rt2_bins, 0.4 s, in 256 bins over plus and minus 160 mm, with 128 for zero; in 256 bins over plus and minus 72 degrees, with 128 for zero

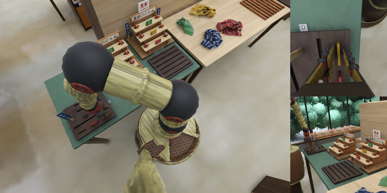R 343 291 31, 0 0 -100, -100 0 0, 24. Base. Camera 22 164 911, 30 -21 -93, -57 -82 0

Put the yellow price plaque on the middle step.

0 127 128 126 128 128 129 255 128 128 128
